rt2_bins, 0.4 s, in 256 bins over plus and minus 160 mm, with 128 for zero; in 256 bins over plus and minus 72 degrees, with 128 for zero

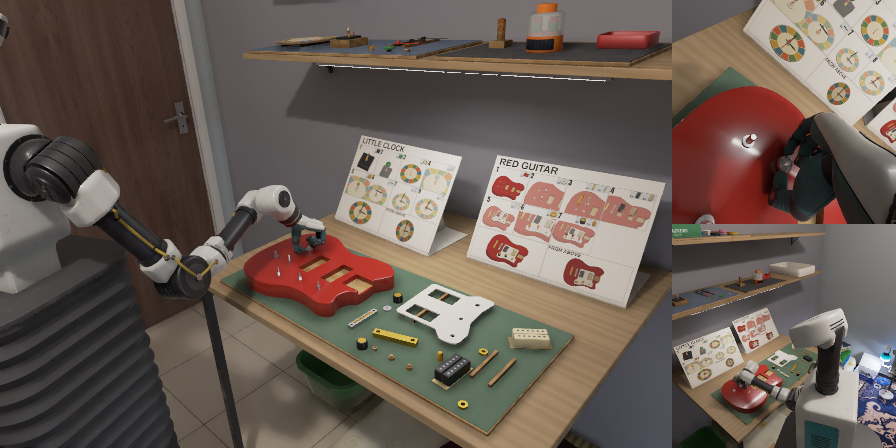R 569 -338 833, -1 0 -100, 92 -39 -1, 11, tips 17 28 107, 18 66 108, 6 44 74, -10 40 65, -21 39 60. Base. Camera -557 -1007 1504, 81 42 -41, 42 -90 -8

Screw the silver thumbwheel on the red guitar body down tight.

0 129 129 128 128 128 208 224 128 128 128 128 128 128 128 128 128 128 128 128 128 128 128 128 128 128
